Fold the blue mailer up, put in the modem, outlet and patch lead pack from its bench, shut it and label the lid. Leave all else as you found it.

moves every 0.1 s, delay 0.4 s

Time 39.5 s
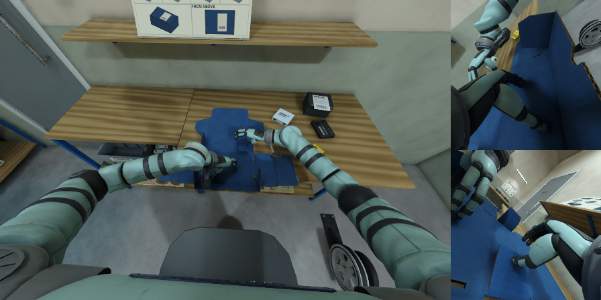C556 R519635354450585516420447528035t514516604i517564605m503564605e590599277 L500641320500600500409500458081t513510603i518411604m504410606e408595288 E503549

R518497502494492483500t501511497i500492498m500495499 L509499516500517499500
R515500501495492483500t500506499i500496500 L508500516500516499500
R510501501495492483500t499495502i500500501m500498501 L506507512501513500500
R505501501496492485500t499495503i500500502m500497501 L504513507501509500500
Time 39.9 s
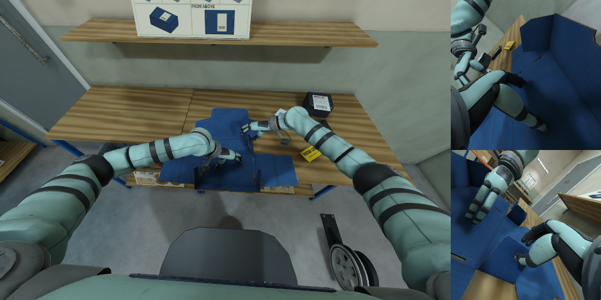C556 R529631355474597500406475521019t514528603i517557604m503560604e592586286 L504640328500600499401500485081t513510603i518411604m503410606e414589296 E503549

R503500500498495490500i500499501m500497501 L502509503
R503499499499498496500t500501501i500496500m500496500
R504498499t500504500i500495500m500495500
R505497500t500504500i500495500m500495500
